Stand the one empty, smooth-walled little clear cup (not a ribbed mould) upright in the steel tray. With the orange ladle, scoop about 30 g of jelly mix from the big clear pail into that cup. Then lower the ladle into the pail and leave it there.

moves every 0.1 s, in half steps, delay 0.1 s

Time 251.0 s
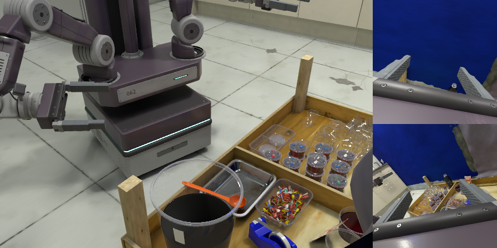C534 R446605430599507508505533406110e396557467 L597577547581507442441506419110e497530571

hold
R504502502502500503500 L502508499499502503500
R509508507507502508494 L503522498502504508496
R515518514511502514500 L506546494505506516500
R524528521514502524490 L508570490507512524497
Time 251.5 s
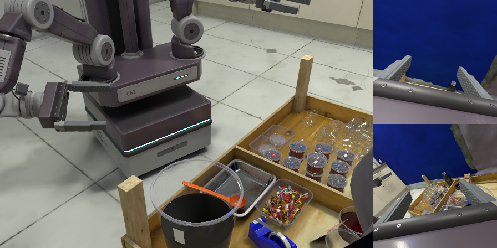C534 R448608431599512508502538407104e397555469 L598582546579513440439503421106e500530572

R529534525516502530500 L512586488508516530500
R531538528515502533495 L512594488509516532496
R531540528511500535500 L510598489514516531500
R530540531510498536495 L510598489516518530496
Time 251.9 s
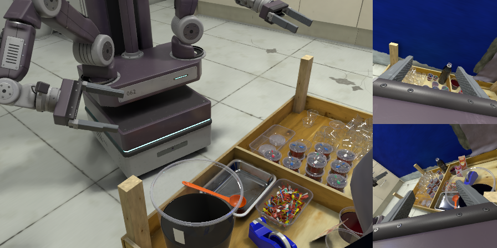C534 R454616437594534509491547412095e404548474 L600602543566534433430494429099e514532576

R530540531505496536500 L509598488516520528500
R530540531503496536494 L510600489517520525497
R530542531501496537500 L510602489519520524500
R528542532498494536495 L510602489520522523497
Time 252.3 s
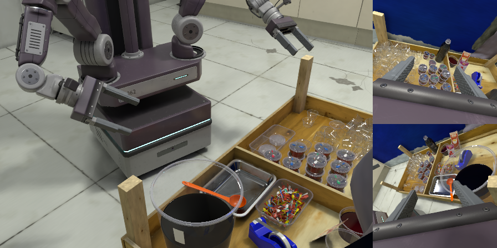C534 R461625444581557512481546413084e412542480 L602624541547553429421488439092e530539579

R530542531495492535500 L510602489523522519500
R530542531493492535494 L511602491524522516497
R531542533490490534500 L511604491527522514500
R532542534489488532494 L512606493528522511500
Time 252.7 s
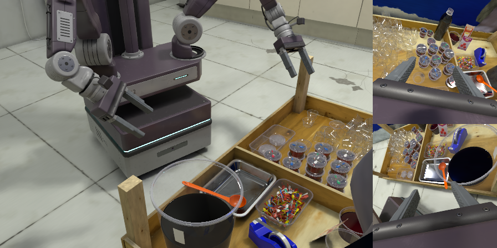C534 R468634450563577513476535410073e421538487 L605647538526570434413487452086e546550578

R534544533486488531500 L514606492528522509500
R534544533485486530494 L514606492529522506497
R534546533483486526500 L515606494529522502500
R536548532479484524493 L515606494528522500500
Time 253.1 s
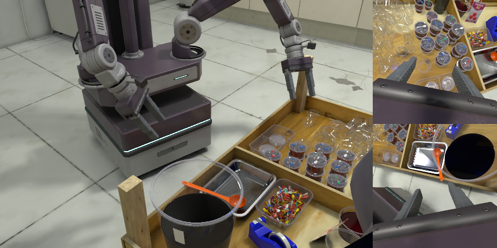C534 R476644458543590509479520404061e429537491 L608670537512584447407491465083e558565572

R538550533477484520500 L515604494527520498500
R540550532476484519493 L515600494526520496500
R542552531474482515500 L514590492520516495500
R542556531473482514493 L511580491513510495500
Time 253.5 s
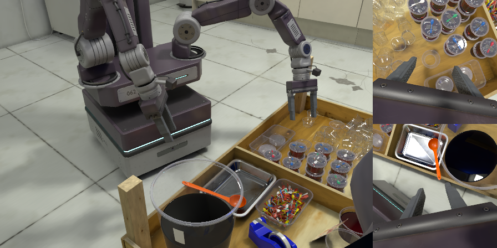C534 R485656465529596497490500401047e441539494 L611692535506592461402497478083e565582565

R546562531473482509500 L507574489507504496500
R550568529473482505494 L505570488503502498500
R547574521473486502500 L503556489
R546580515474488495497 L502538492
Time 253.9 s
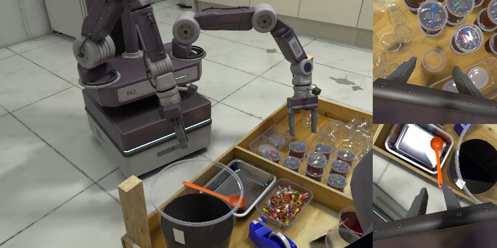C534 R494671470524595480503479402034e458547495 L612708533506593465402499481083e567595562

R541584503477494488500 L502520496
R532590491480500486500
R523588480485502486500 L500500500
R521580476490504487500
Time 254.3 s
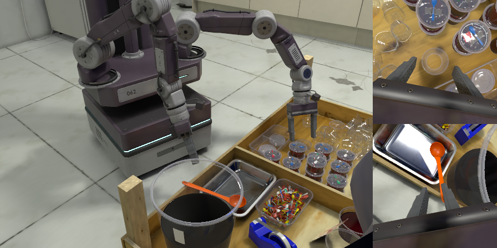C534 R502690469532589467503464407031e475566494 L612711532507593465402500481083e567598562

R518570471494504490500
R516562467
R512550470
R502502499500500500500
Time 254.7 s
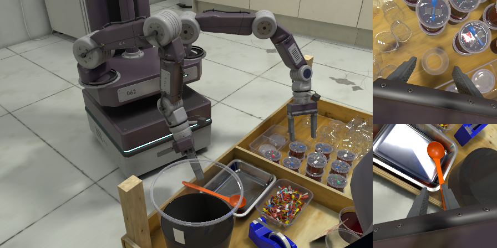C534 R505699466535587465500462407031e479577491 L612711532507593464402500481083e567598562

hold
R500500500
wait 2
R502492496499500498497
R507486491
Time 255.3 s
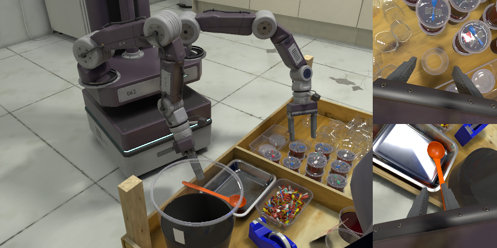C534 R505699466536587465500462407031e479577491 L612711532507593464402500481083e567598562

R516496484499502498500
R522514478499502498500
R521526476
R517528478 L500498500
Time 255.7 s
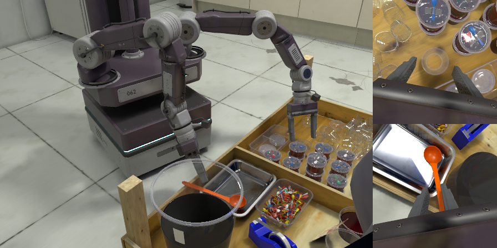C534 R509701461536586464499462408028e479580489 L612711532507593464402500481083e567598562

R510526482 L500504496
R505524485 L501514490
R502522487 L502522485
R501520490 L503524482
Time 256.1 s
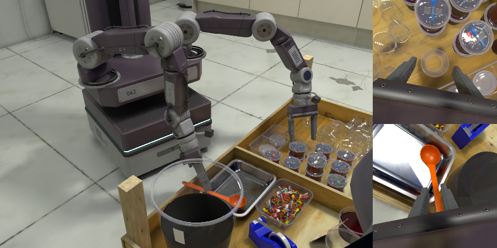C534 R511707458536586464499462408028e480586486 L613714530506593465402499481083e567602560

R502516492 L504522484
R500514493 L503516489501500497500
L501508495
hold
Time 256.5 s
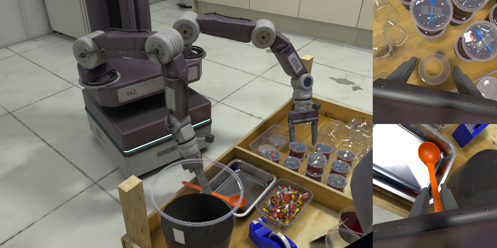C534 R511710456536586464499462408028e480589485 L613718528507593465402500481083e567606559

hold
R500500500500500500472 L500498500500500500477
hold
hold
hold
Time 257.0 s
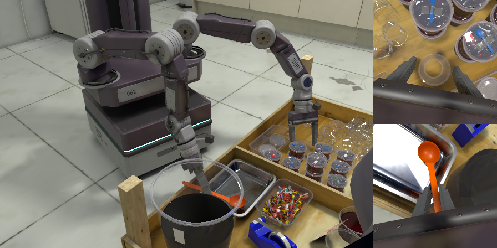C534 R511710456536586464499462408013e480589485 L613718528507593465402500481083e567607559

hold
hold
hold
hold
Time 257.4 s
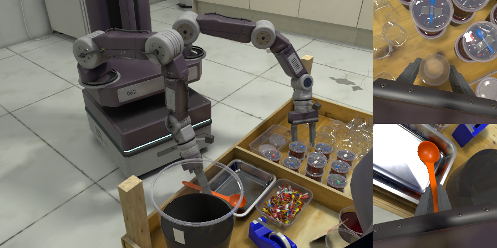C534 R511710456536586464499461408013e480589485 L613718528507593465402500481062e567607559

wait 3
L500496500
L500494500
hold
hold
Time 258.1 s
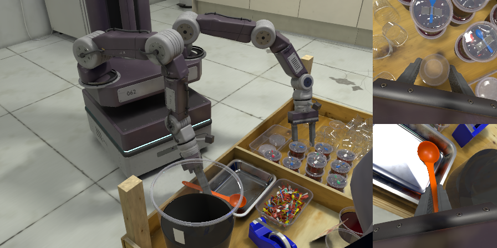C534 R511710456536586464499461408013e480589485 L613718528507593465402500481061e567606559

hold
R500486504 L500484500
R499468510500498500500 L500468500
R500442516499496498500 L500442500
R502422522499494498500 L497422499500502500500
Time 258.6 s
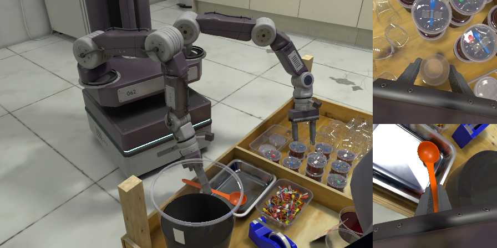C534 R511706458536586464500461408013e479582487 L613713528507593465402500481061e567600559

R502404522498486501500 L488406491500504500500
R501396518499478505500 L472408477500506500500
R503390510496472509500 L449434458501508502500
R506390506495468512500 L429466442501512502500
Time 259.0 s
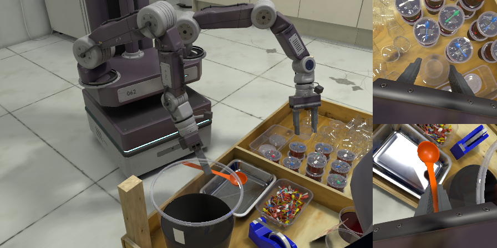C534 R512685462539586467512460409013e471562492 L609695524507593465401501484061e563581556

R505392501495466512500 L418486432498514501500
R504394495494464510500 L417494431498512501500
R499396482493464509500 L417496431501512502500
R493402465493468509500 L415496432500512500500
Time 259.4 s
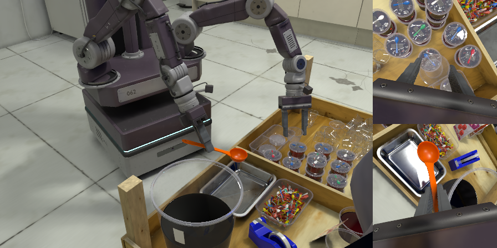C534 R512663462539588473537458417013e456546496 L592693510503593465400500493061e557574545

R482418439494472510500 L417496431498514501500
R472440417494476513500 L418498432498514501500
R471464403497478514500 L417498431498512501500
R471484396498478515500 L415500432498512501500
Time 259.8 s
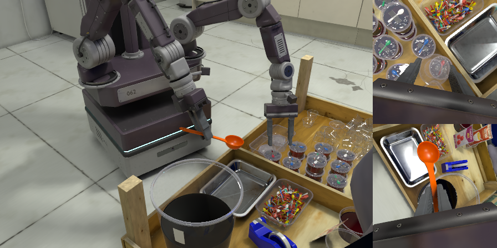C534 R508647448537590478557459428013e448542492 L574692495500593465400501502061e549571534

R472496394499478514500 L418506432500512500500
R472502394498480513500 L422516435498512501500
R473504400499482510500 L432540445499512503500
R473504411497486507500 L449564458498510501500
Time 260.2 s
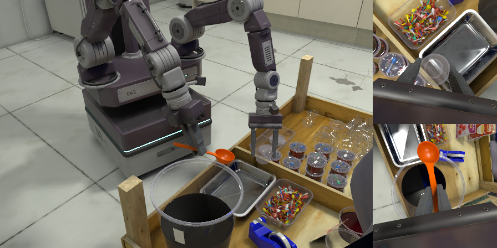C534 R502646425530594484571467439013e448551478 L557695481497594465401501511061e541575522

R480504435498490504500 L475576478498506501500
R488502460 L493572492
R493500481498498501500 L502556499
L503538501
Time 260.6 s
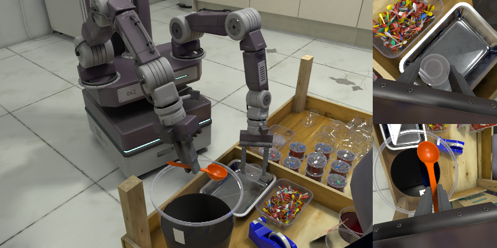C534 R498647413529595485576468443013e448557472 L552711477494594465401500515061e542588517

L503528501
L502522499
L500512500
hold
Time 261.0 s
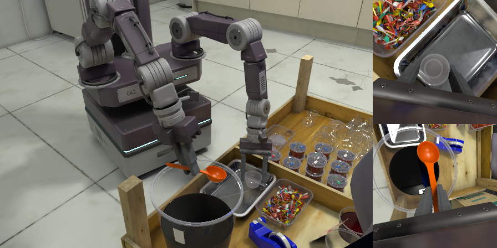C534 R498647413528595485576468444013e448557472 L552717477494593465401500515061e543593517

hold
hold
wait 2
R499496503
hold
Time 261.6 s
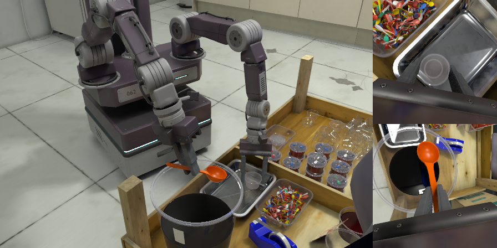C534 R498647413528595485576468444013e448556472 L552717477495593465401500515061e543593517

hold
hold
R500512500 L500498500500502500516
R503528501498500501500
R503552501497500502500
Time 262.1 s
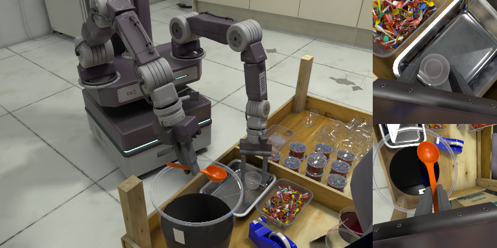C534 R498649413528595485576468444013e448558472 L552717477494593465401500516077e543593517

R505574501497502502500
R507592503496502505500 L499488503
R507598503496500505500 L501474506
R505592501495500503500 L502452511
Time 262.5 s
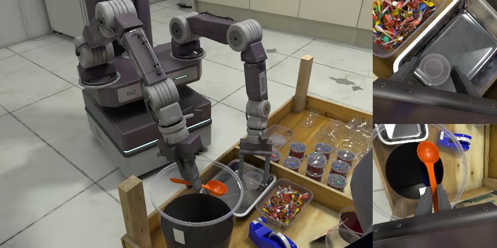C534 R500666413525595482577469444013e453567468 L552715477494593465401500516077e543590517

R504584502497500502500 L500432516
R501568502 L506418526
R500556500 L514414538498502501500
R500542500 L523422551496506500500
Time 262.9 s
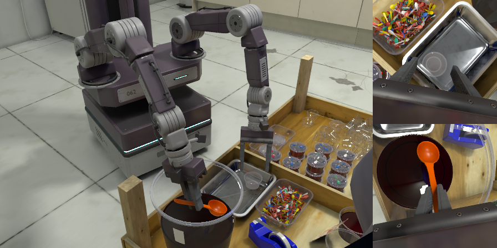C534 R500684413524595481578470445013e457577464 L554701482494593464401500516077e543575523

R500530500 L531432563494510501500
R500514500 L535442570492512502500
L538450575492512502500
R498492501503500498500 L537456571494512501500
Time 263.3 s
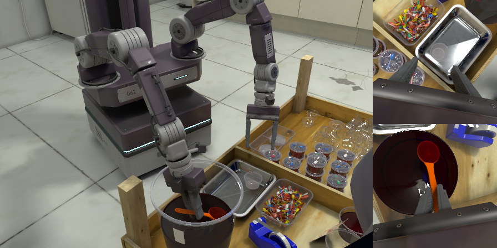C534 R500689413524595481577469445013e458580463 L561687495491591460403501523077e548564538

R497480499506500494500 L532462562495510503500
R495462496511500487500 L522474545497508502500
R495444496514500480500 L515484529498504501500
R497422495518500475500 L508492514
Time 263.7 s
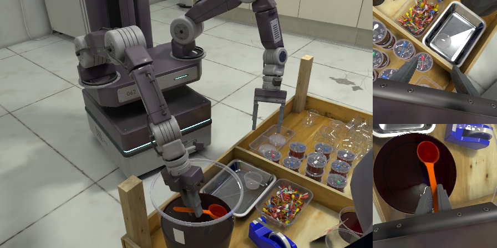C534 R500684413530594486575468443013e453576462 L567680506487589457404500529077e550561547

R497406495518500475500
R497400495517500478500
R498402497515500482500
R499414498511500487500
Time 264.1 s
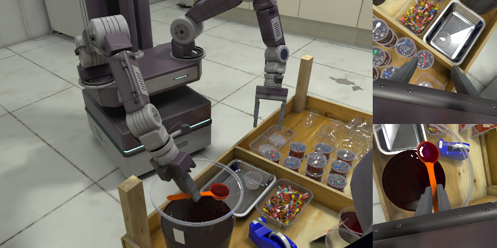C534 R499665412545589498570463438013e444568462 L567679507487589457404500529077e551561548

R500432500508500490500
R500454500506500494500
R498472501
R498486501501500497500
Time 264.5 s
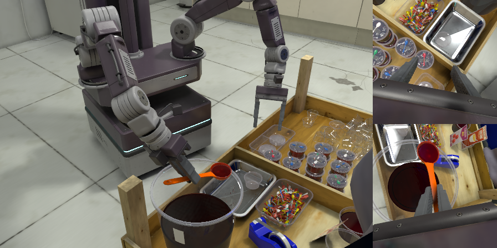C534 R499652412550586502567462437013e442564463 L567679507487589457404500529077e550561548

hold
R500498500502500499500
hold
hold
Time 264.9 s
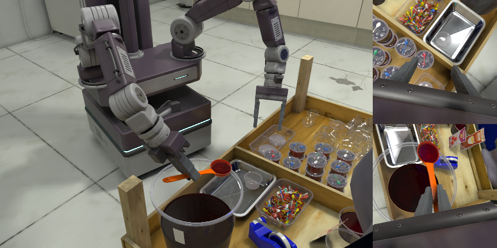C534 R499651412551586503567462436013e442564463 L567679507487589457404500529077e550561548

hold
hold
hold
hold
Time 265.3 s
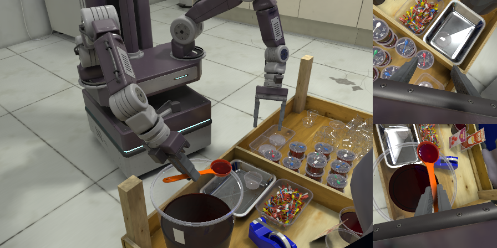C534 R499651412551586503567462436013e442564463 L567679507487589457404500529077e550561548

hold
R501498502
R503498505
R507498516
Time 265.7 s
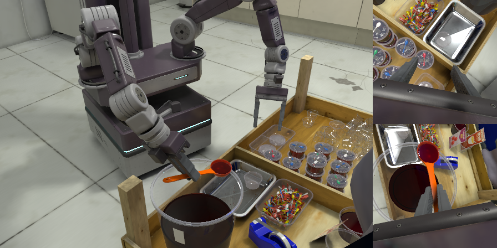C534 R499651412551586503567462436013e442564463 L567679507487589457404500529077e550561548

R514498527
R525498541
R533498555
R541498569
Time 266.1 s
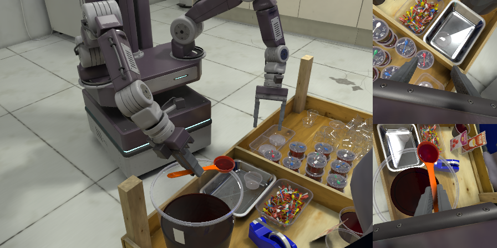C534 R503651419551586502567462436013e444560467 L567679507487589457404500529077e550561548

R545498576
R548500581
R549504583
R548514581
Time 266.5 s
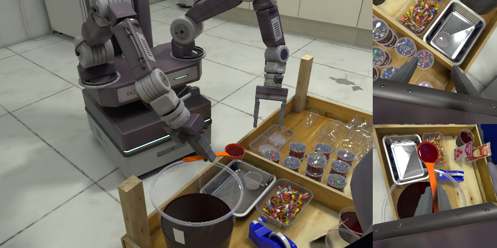C534 R514651435551586502567462436013e450554476 L567679507487589457404500529077e550561548

R548528581
R548542581
R545552580
R542558575
